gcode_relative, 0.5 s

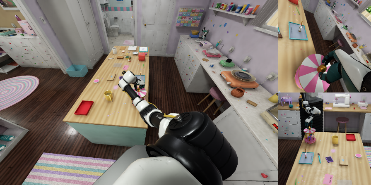R 500 -482 201, 2 1 -100, -5 -100 -1, 33, tips 15 23 125, 24 70 125, 6 70 126, -10 40 66, -21 39 59. Base. Head -44 47. Camera 49 -57 803, 50 -47 -73, -69 -72 0

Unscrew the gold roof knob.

G91 G1 X-0.4 Y0.9 Z0.4 A0.0 B0.1 C-33.8 S21.7
M100 (thumb) -0.4 1.8 0.2
M100 (index) 0.2 -9.6 0.1
M100 (middle) 0.0 -9.7 0.1
